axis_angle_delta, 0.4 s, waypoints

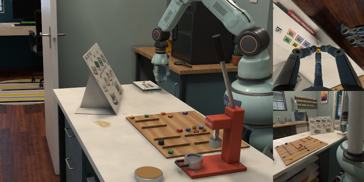R 263 -421 65, 0 1 -100, -22 98 1, 11, tips 0 -14 147, 12 6 146, -12 6 147. Base. Camera 1094 1587 590, -32 -91 -26, -95 32 2

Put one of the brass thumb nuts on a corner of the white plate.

position: 0.0 -0.2 -0.9; rotation: -0.59 -0.15 0.79 0.7; gripper: 0.0; thumb: 0.0 0.8 -0.4; index: -0.5 -0.4 -0.3; middle: 0.6 -0.6 -0.4
